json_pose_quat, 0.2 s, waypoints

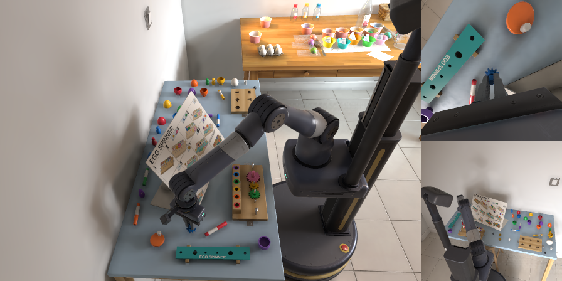R 551 372 50, 0 0 -100, 89 -45 0, 11. Base. Camera 407 874 957, 8 -71 -70, -100 -6 -5
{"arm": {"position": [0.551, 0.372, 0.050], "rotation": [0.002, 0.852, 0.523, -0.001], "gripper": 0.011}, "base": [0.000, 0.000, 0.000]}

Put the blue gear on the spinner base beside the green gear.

{"arm": {"position": [0.525, 0.355, 0.076], "rotation": [0.002, 0.857, 0.516, -0.001], "gripper": 0.000}}
